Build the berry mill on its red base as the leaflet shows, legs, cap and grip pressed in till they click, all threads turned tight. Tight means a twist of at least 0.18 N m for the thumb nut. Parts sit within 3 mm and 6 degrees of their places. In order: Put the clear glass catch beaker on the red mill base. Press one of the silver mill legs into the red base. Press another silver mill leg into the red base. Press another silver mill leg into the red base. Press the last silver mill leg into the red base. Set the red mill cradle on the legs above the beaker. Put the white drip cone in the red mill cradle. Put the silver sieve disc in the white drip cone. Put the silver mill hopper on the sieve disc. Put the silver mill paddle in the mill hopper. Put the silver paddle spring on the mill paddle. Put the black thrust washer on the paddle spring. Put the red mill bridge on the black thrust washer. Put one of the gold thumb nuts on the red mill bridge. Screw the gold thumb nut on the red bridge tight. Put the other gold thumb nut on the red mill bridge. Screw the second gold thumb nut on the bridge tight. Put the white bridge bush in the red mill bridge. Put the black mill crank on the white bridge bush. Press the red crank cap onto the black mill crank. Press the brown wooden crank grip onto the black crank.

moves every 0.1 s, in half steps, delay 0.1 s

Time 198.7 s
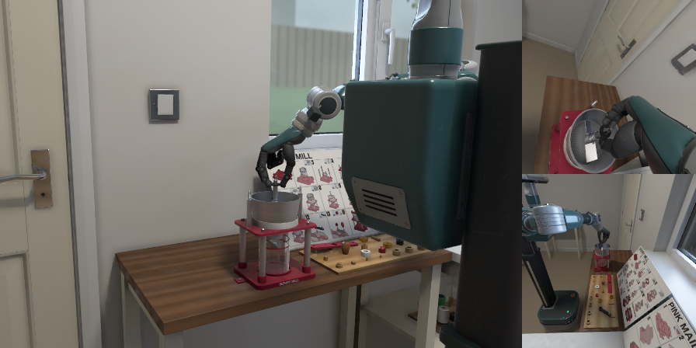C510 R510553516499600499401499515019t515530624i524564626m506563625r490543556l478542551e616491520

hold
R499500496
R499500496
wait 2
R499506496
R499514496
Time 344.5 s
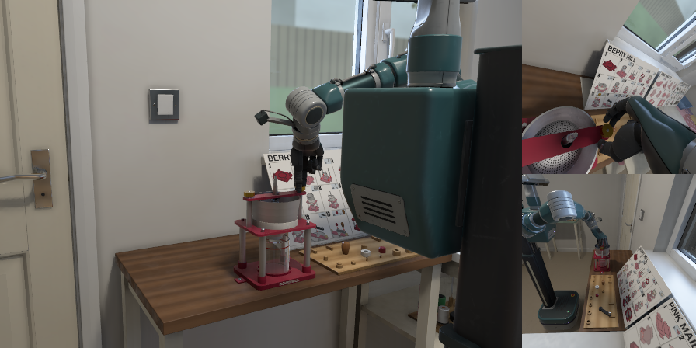C510 R526556524501600500507500600031t515524625i524570625m507570625r490541561l479539557e600482518

R502498498502388502500r500500502l501500501
R502500498500392500500r500500502l501500501e601532484
R502498498500400500500r500500502e578516480
R500498498500410502500r500500502
R500498500500418502500
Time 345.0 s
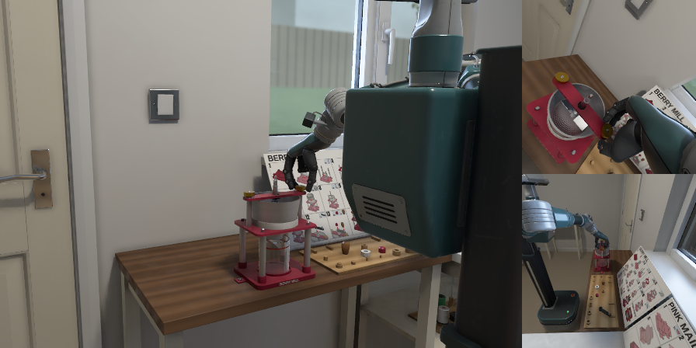C510 R526556524502600500423502564032t515523624i524571625m507570625r490541564l479539559e625488515

R500498502500424502500r500499501
R498498502500424502500e515548508
R498500500498422502500e505576517
R500500500498420500500e493586521
R500500500500410500500
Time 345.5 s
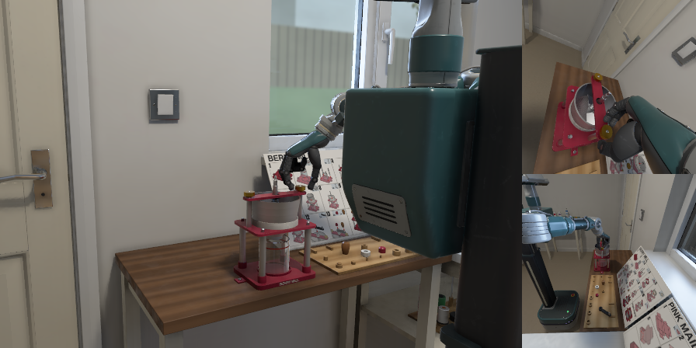C510 R526556524501600500400501501032t515523624i524571625m507570625r490540566l479539559e630498516

R498500498502398500500
R496498499500390500500
R496500499500388500500
R496500499500386500500
R497500496500392498500e397508516
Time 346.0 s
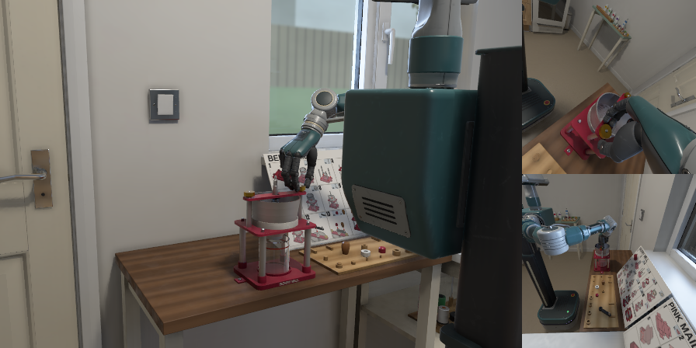C510 R526556525501600500435500424032t515523624i524571625m507570625r490540566l479539559e616510523

R497498496502430498500
R499498496502470498500
hold
hold
R498500498
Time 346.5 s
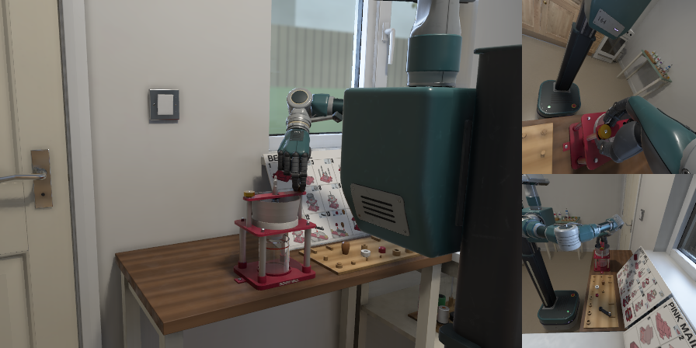C510 R526556524501600500481500402032t515523624i524571625m507570625r490540566l479539559e603511525

hold
hold
hold
Rt500503500i500497500m500498500
R502498498502508500500t500509500i500491500m500492500
R502498498502542500500t500504500i500496500m500497500
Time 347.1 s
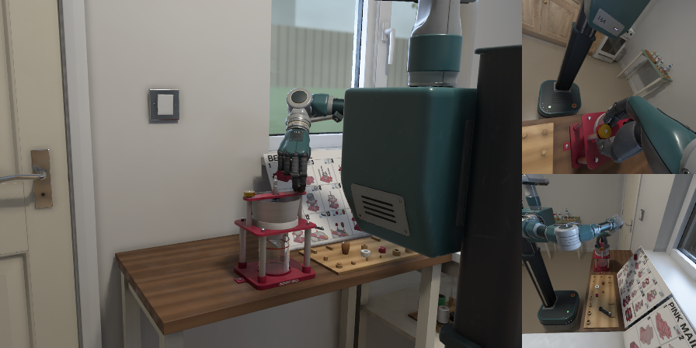C510 R526556525501600500481500402030t515524624i524569625m507569625r490540566l479539559e602511525

R502498498502578500500t500506498i500497499m500498499l500500499e573494490
R504500497500600502500t501510497i499496498m500497498r500500497l500500497
R503498495500606502500t501514496i499494498m499494498
R501498496500608502500r500500497e589482474
R499498494500606502500i499494499r500500497l501501498
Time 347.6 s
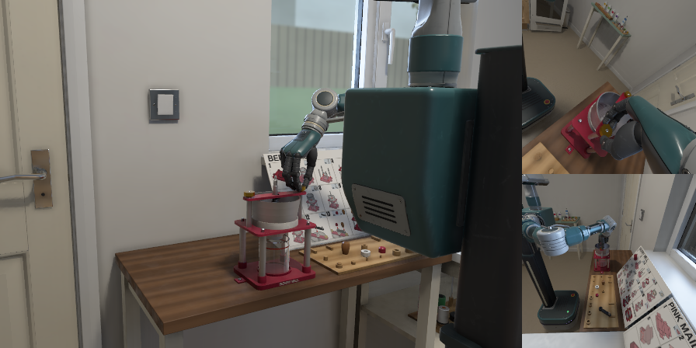C510 R526556525502600500421502439019t514532623i524565625m506566624r490540563l479539557e619510522

R499498494500598502500t503510497m500494498l501501498
R499498494500590502500i499493498r500500497l501501498
R499498494500586502500t503511497m500493498r500500497l500500498e526466484
R499498494500586502500
R499498494500586500500r500501498l500500498e494482499
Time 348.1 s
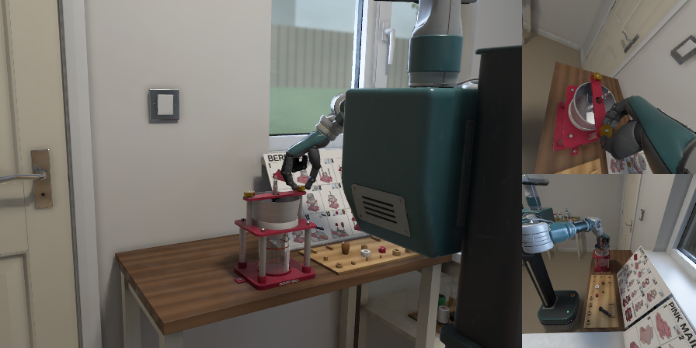C510 R527556524501600500401501516018t514531623i524564625m506565625r491540559l479540554e632503517

R497498494502590500500
R497498494502594500500
R495498495502600500500r499501499l500501499
R495498497500604500500
R495498497500606498500e398474520
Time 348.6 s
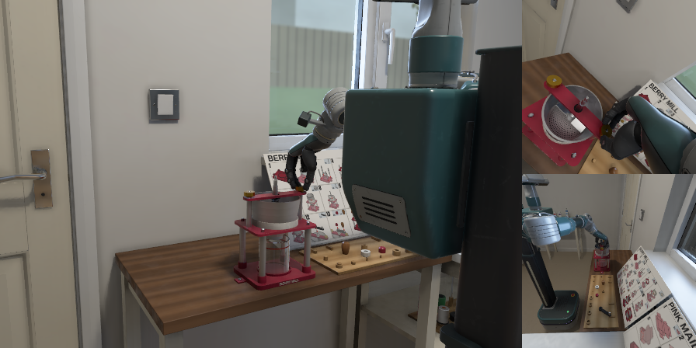C510 R526556524500600500444500583018t514531624i524564625m506565625r490541557l479541552e624498519

R495498497502606498500r500501499l500501499
R495498497502606498500e388482510
R495500497502604498500e395476501
R497498496500574498500e428470493
R497498496502534498500
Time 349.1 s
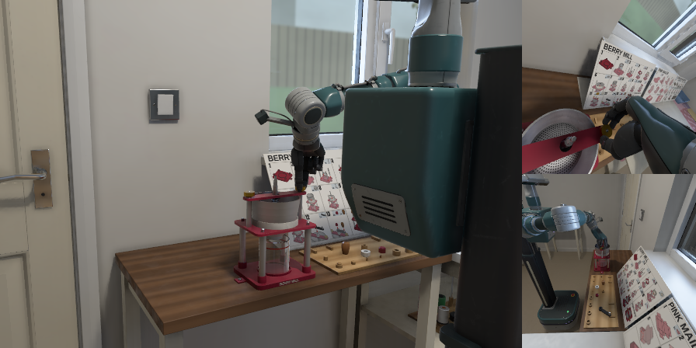C510 R526556524499600501530500595018t514531624i524564625m506565625r490542556l478542551e598493522

R499498496500508498500
hold
Rt503509498i499495499m500494498r500501499
hold
Rt502508498i499496499m500495498
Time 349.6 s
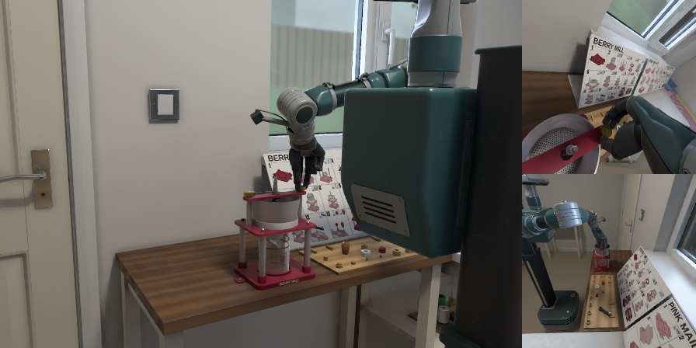C510 R526556524500600500537499593019t514531624i524565625m506565625r490542556l478542551e594490521

Rt501503499i500498499m500498499
Rt499500500i500500499m500501500r500499501e499486496
Rt500499500i500501500
Rt500498500i500501500m500501500
Rt500497500i500502500m500502500
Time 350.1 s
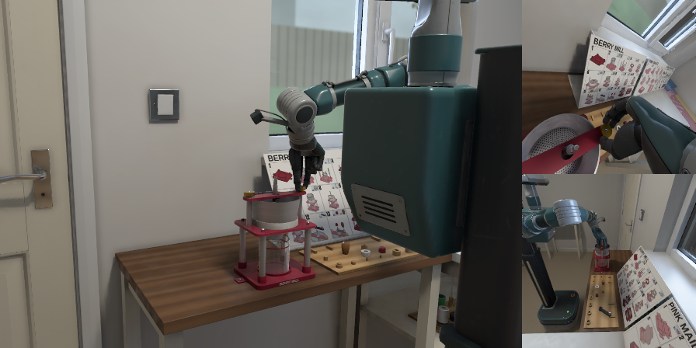C510 R526556524500600501537499593022t514530624i524566625m506567625r490542556l478542551e593488521

Rt500496500i500503500m500503500
Ri500503500m500504500
Rt500497500i500501500m500502500r500500501l500500501
R500498498t501497500i500501500r500500503l500498504
R500498498500498500500r500499503l500499503
R500498498500466500500t501498500r500499507l501498505e530486495
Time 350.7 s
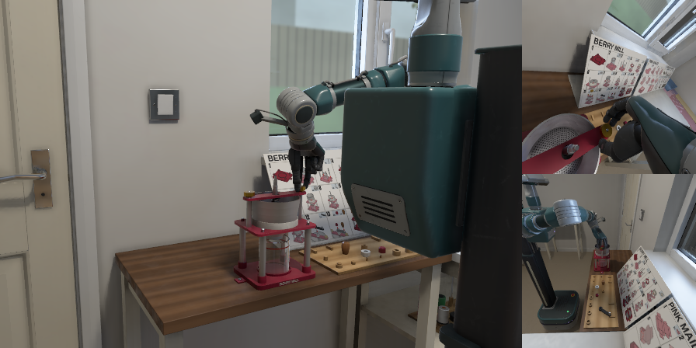C510 R525556524500600500537499593030t514525624i524570625m506571625r490542558l478541553e593488521

R499500496500424500500l500500503
R503500495502396500500l500500503
R506500497500390500500i500501500r500500502l500500502
R504500497500388502500r500500502
R502502498500388502500
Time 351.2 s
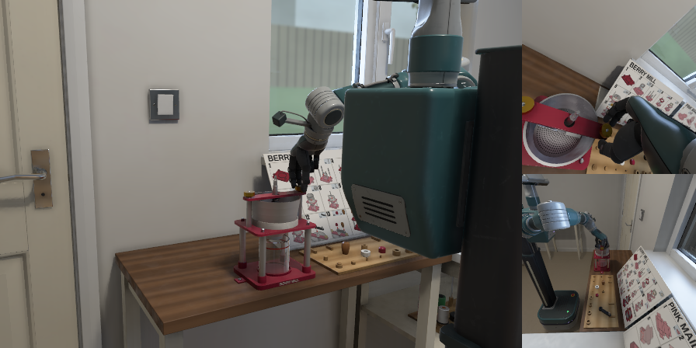C510 R526556524501600500467501594032t515524624i524570625m506571625r490541565l478540558e610489520

R502502498502396502500l500500501e590530480
R500500500500404502500
R498498498500422502500l500499501
R498498500500454502500l501499501
R500498498500484502500
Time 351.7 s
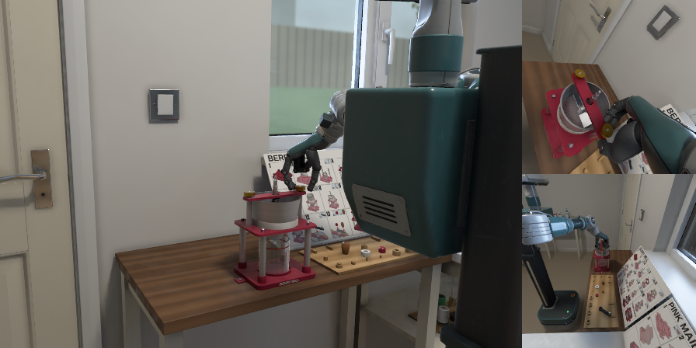C510 R526556524501600500409501541032t515524624i524571625m506571625r490541566l478540559e630496516

hold
R499500496
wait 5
R499500496
hold
hold
hold
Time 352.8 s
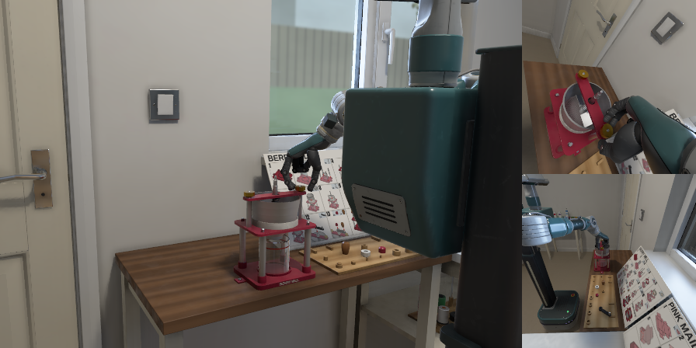C510 R526557524500600500408500539032t515524624i524571625m506571625r490541566l479539560e631497516

R500500498t500503500i500497500m500496500
Rt500508500i500491500m500490500
R498500498t500510500i500489500m500488500
R498500498t500509500i499490500m500498500
R500500498500500498500t501504499i499500499m500498498r500500499l500500499
R502502498500504498500t502516494i498497497m500493495r500500497l500500498
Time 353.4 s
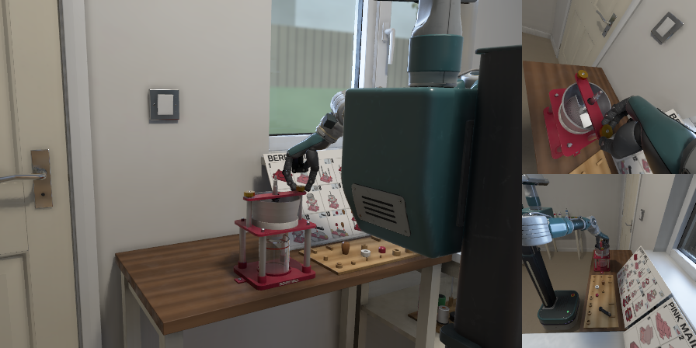C510 R526557524500600500408500539019t515529625i524563626m506565626r490541566l479539560e631497516

R499502496500528500500t503526489i498490495m500487493l500500497
R497500496500556500500t502518493i498492497m500490496r500500497l501500497
R495498497500572500500t501514495m500492497r500500497e461478510
R495498497500576500500t501517494i498491498m499490497l501501498
R497498496502578500500t502521492i499490497m499489495r500500497l500500498
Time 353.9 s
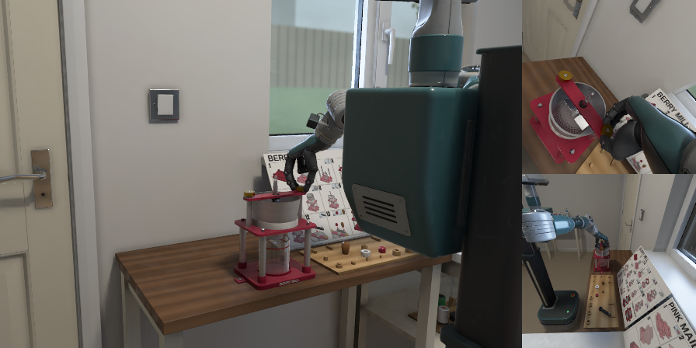C510 R526557524501600499429501571018t515531623i523564624m506564624r490540562l479539556e626495517

R498498498502578500500t503524491i499489497m499487495l500500498
R498498498500576500500r500500497l500500498e427476510
R496498499500576500500t504527490i498487496m500485495l500501498
R498496498500578498500m500485494r499501498l500501498
R497498496500572498500t505524491i498489497m500486495r499501498
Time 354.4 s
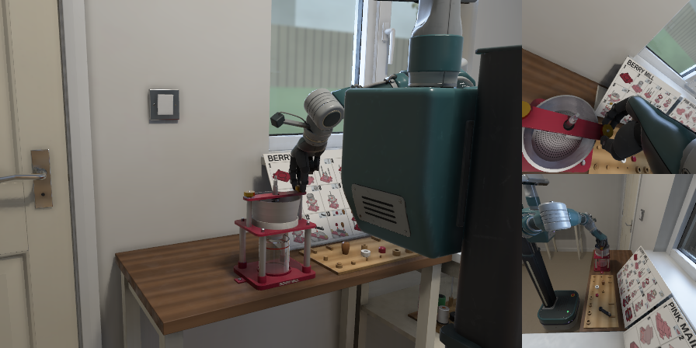C510 R526557524500600500488500599017t513531623i524562624m505564625r491540558l479540553e609490520

R497498496500548498500t506527489i498488496m500484493l500501499
Rt508528489r500501499l500501499
hold
Ri497489496r500502499
R500498498
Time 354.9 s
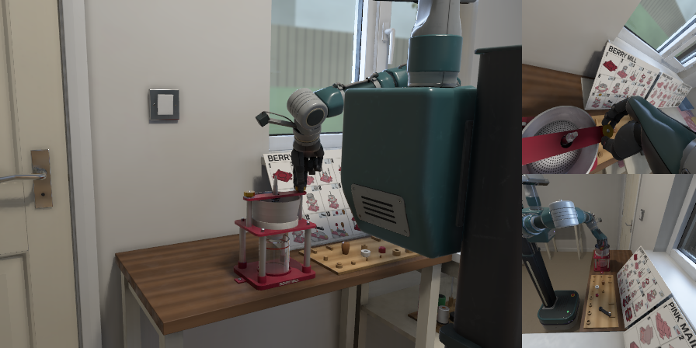C510 R526556524501600500515500599017t511531623i525561625m506564625r490542556l478541551e599489521

hold
Rt510528489
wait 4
Rt510528488
hold
hold
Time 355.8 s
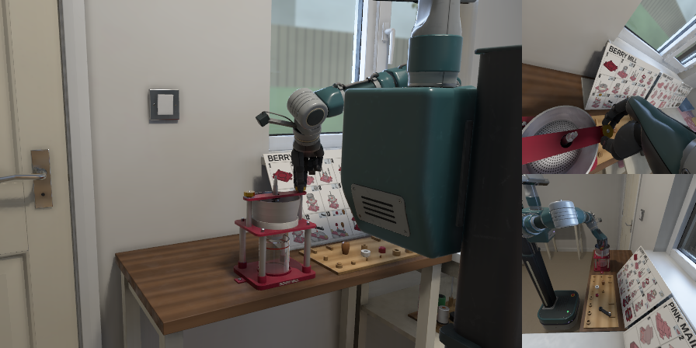C510 R526556524501600500515500599017t513531624i524562625m506564625r490543556l478541551e599489521

R500496498t505515495i499494498m500492497
Rt497500500i500501500m500499500
Rt494498500m500501500
Rt495498500i500502500m500502500
Rt497498500i500502500
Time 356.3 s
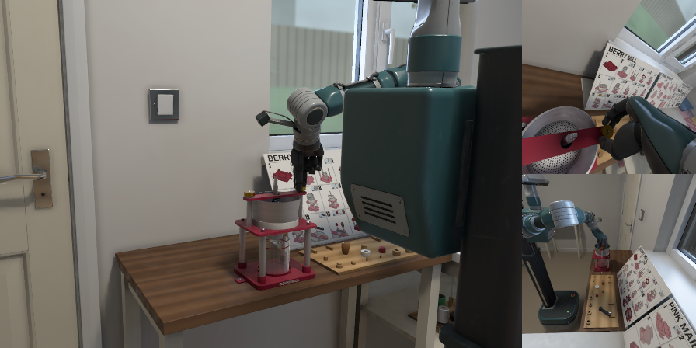C510 R526556524501600500515500599021t515529624i524563625m506566626r490543556l478541551e599489521

Rt498498500i500503500m500502500
Rt500494500i500507500m500505499r500498503l500500502
Rt501495500r500497504l500499503
Rt502496500r500499505l501498506
Rm500501500r500499503
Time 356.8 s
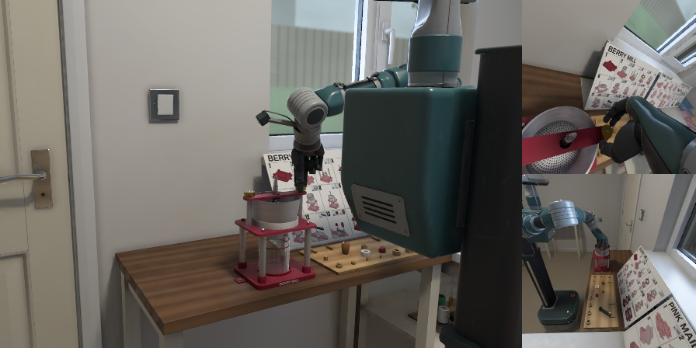C510 R526556525501600500516500599033t513523624i524570625m506571625r490541559l478541553e599489521

R497500496500476500500r500500502l500500503e522498499
R499500496500434500500r500500502l500500502
R504500497500398502500r500500502l500500502e608516491
R506500497500384502500r500500502l501499502
R502498498502406502500r500500502l500500501
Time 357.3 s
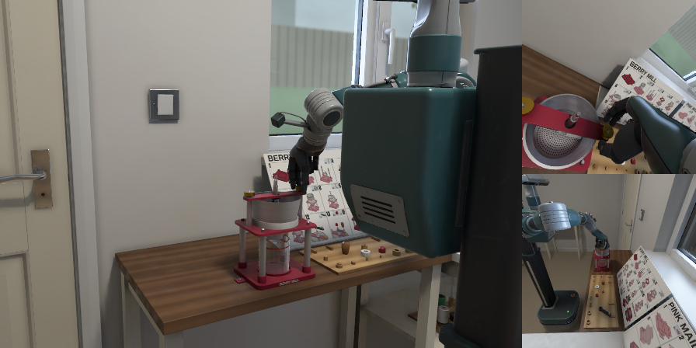C510 R526557524501600499467501595034t514522624i524571625m506571625r490541563l478540558e610490520

R498498498502450502500r500500502l500500501
Rr500500502
R497498496
hold
R502498498
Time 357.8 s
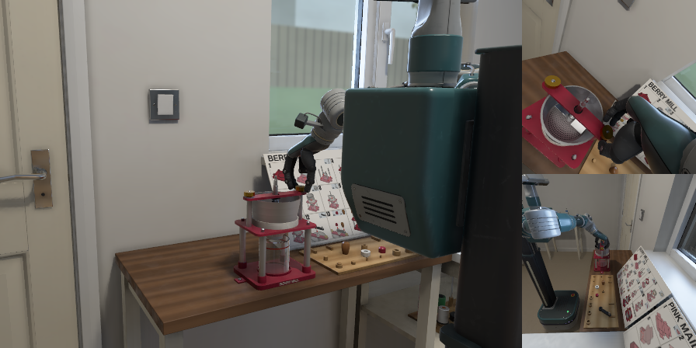C510 R526557524501600500439500579034t514522624i524571625m506571625r490540566l478539560e622494518

hold
Rt501504500i500496500m500495500
Rt501510500i500490500m500489500
Rt500511500i500490500m500489500
Rt500509500i500491500m500495500
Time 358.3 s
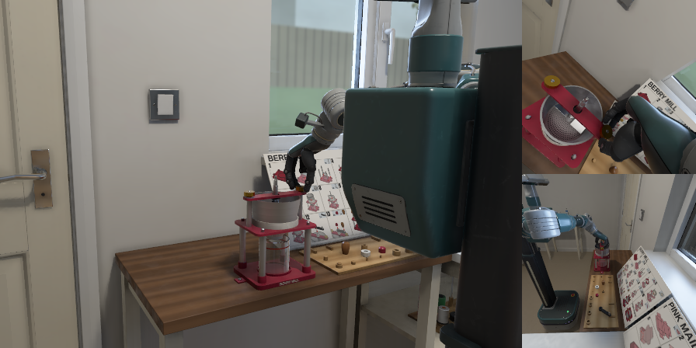C510 R526557524501600500439500579022t515528624i524565625m506565625r490540566l478539560e622494518

Rt500499500i499501500m500499499
Rt501510497i498496499m500494497r500500499l501500499
Rt502522492i498491497m500488495r500500497l501500497
Rt503530488i498486495m499484493
Rr500500497
Rt503529488i498485494m499484493r500500497l500500498
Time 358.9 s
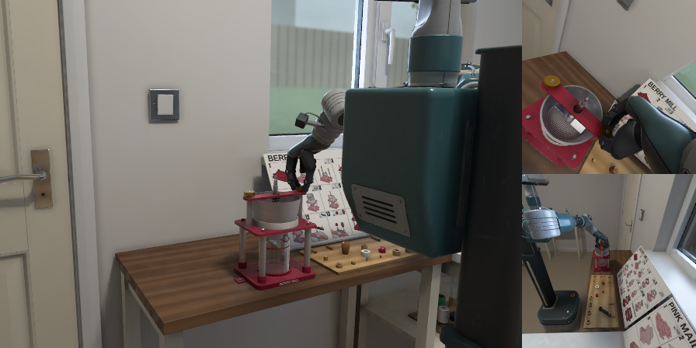C510 R526557524501600500439500579017t515530624i524562625m506563625r490540563l479539557e622494518

Rl500500498
Rt502522492i498489496m500488495r500500497l501501498
R499498496500514500500t502520493i497491497m500489496r500500497l501501498
R497498496500538500500t502521493l500501498e466486505
R497498496500542500500r500501497l500500498
R498498498500526500500t504522492i498489496m500487494l500500498
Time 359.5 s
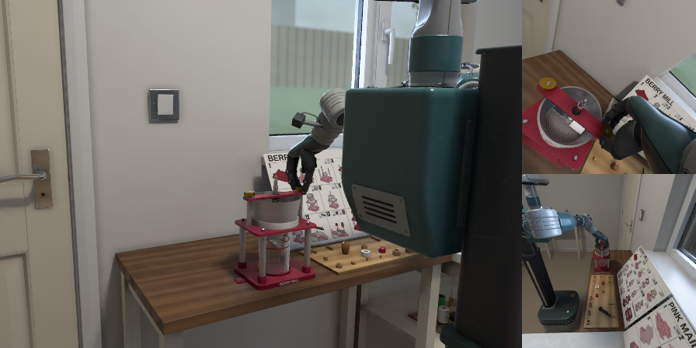C510 R526557524500600500448500586017t514530624i524562625m506563626r490540559l479540554e619493519

Rt506526490i498489496m499485493l500501498
Rt508529489i498488496m499483493r499501499
Rt508530488i498487496m499483493
Rt509530488r499502499
Rm499483492
hold
Rt509529488i497488495
Rt509528489i497489495m499484493
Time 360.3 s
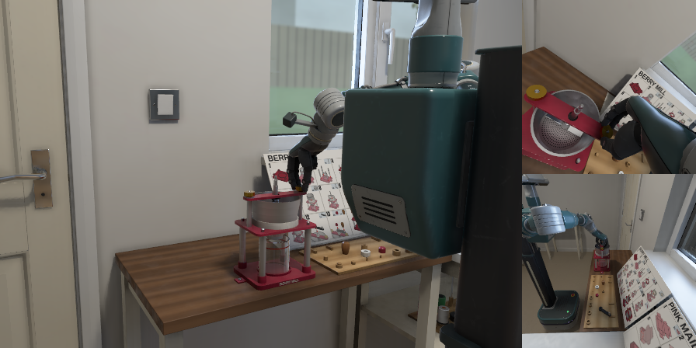C510 R526556524500600500458500591017t512530624i524560625m506563626r490543556l478542551e616492519

hold
R500498498500506498500
R500498498500526498500t509529489i498488496
R500498498500548500500t509530488i498487496
R497498496502562500500e438486508
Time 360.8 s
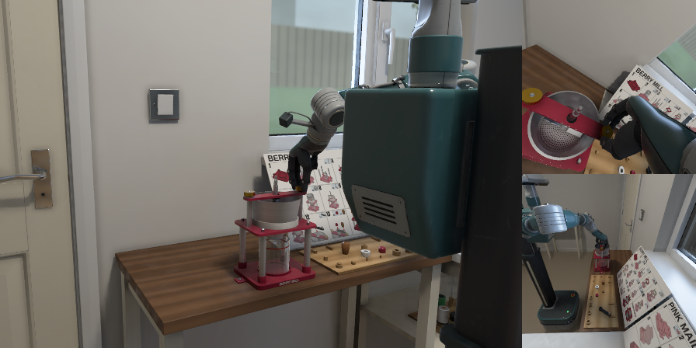C510 R526556524501600500468500595017t513530624i524561625m505563626r490543556l478542551e614491520

R497498496502562500500
R497498496500540498500
R500498498500518500500t511529488i498489495m500483492
R504500497500504500500t506526490i498491496
hold
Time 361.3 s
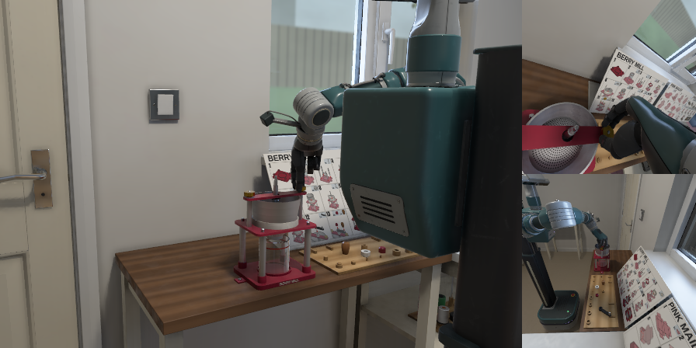C510 R525556525500600500502500600015t517531624i524559624m506564626r490543556l478542551e603489521

Rt504525490
Rt502513496i499495498m499491496
Rt500501500i501500500m500499500
Rt500499500i500501500m500501500
Rt501499500i500502500m500501500
Rt501499500i499502500m500502500
Rt501498500i500502500m500502500
Rt499492500i500509500m500507499r500499504l500500502
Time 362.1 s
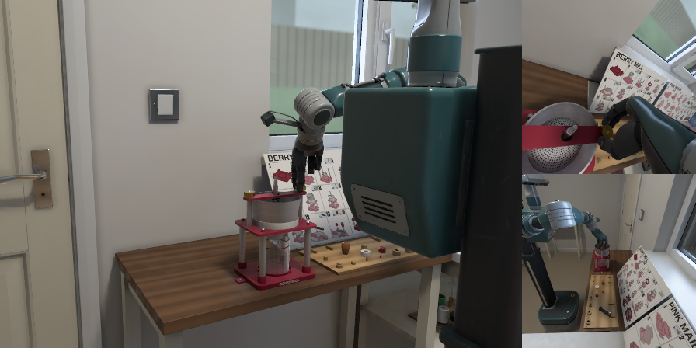C510 R526556525500600501502499600021t517528624i524562625m506567626r490543556l478542551e603489521

Rt499492500i500511500m500506499l500499503
Rt498494500i499509500m500504499r500498507l501497504
Rt499498500i499503501l501498505
Rt499500500r500500503l500500503
Ri500499500r500500502l500500503
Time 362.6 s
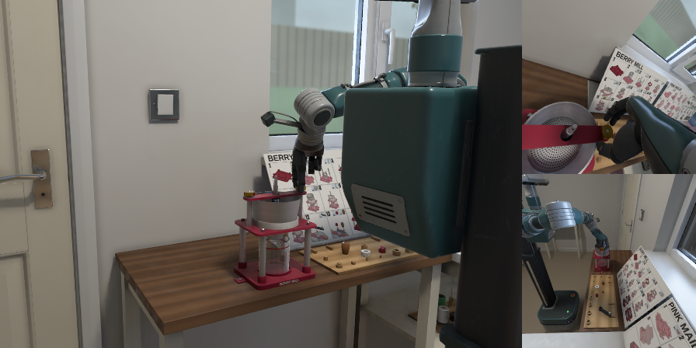C510 R526556524500600500502500600037t515521624i524573625m506573625r490541562l479539556e603489521

Rr500500502
Rr500499503l501499502
R504484499r500500502
R515456504500496500500r500500501
R534464511500492500500e557486489
R560510519500486500500e581510489
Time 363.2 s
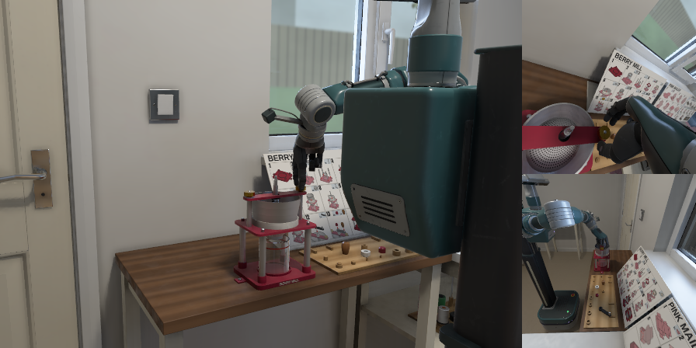C510 R527553525501600500501500600037t515521624i524572625m506573625r490541566l479539559e605488520

R575556525500482500500
R581572528500482500500
R579572528500482500500
R579574526500482500500
R579574526502482500500
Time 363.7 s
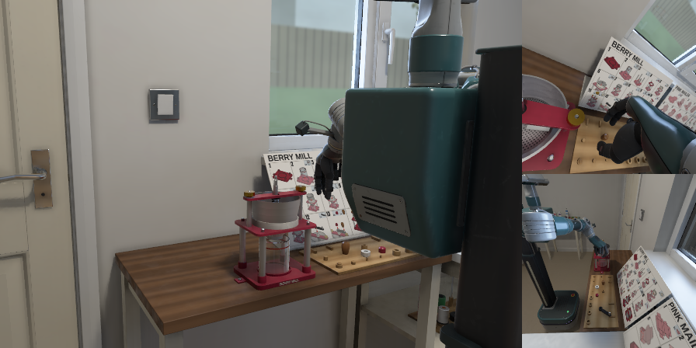C510 R545564532500600500487500599037t515521624i524572625m506573625r490541566l479539559e628496517

R579572526502482500500e592548455
R579572528502482500500e587542448
R579572528500482500500e582548442
R573574525500484500500e568550447
R562572522500486500500
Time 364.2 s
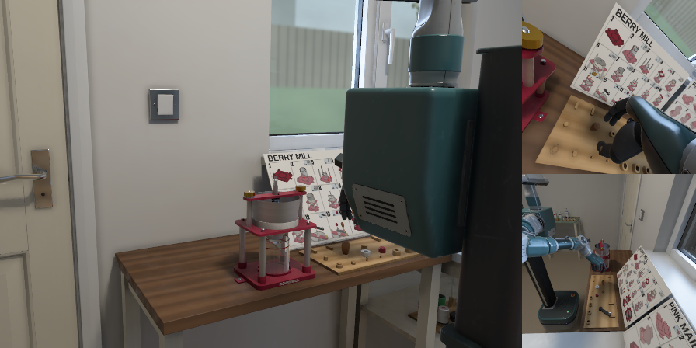C510 R565583539501600500471501596037t515521624i524572625m506573625r490541566l479539559e651509505

R543570515502490500500
R523562506
R508544499500498500500
R500520498
hold
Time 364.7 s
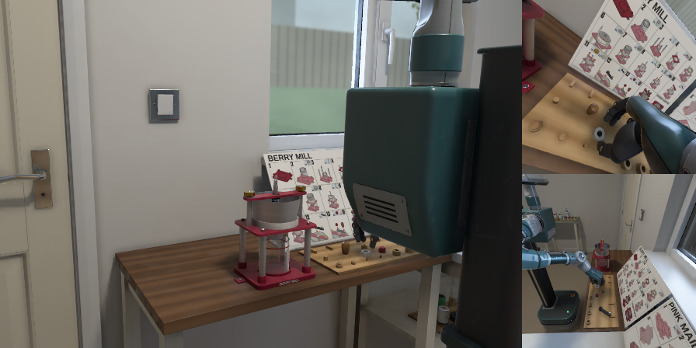C510 R575599542501600500464501593037t515521624i524572625m506573625r490541566l479539559e657515501

hold
hold
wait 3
R500512498502500502500e496494503
R500524498e493502505
R499530496e493510505
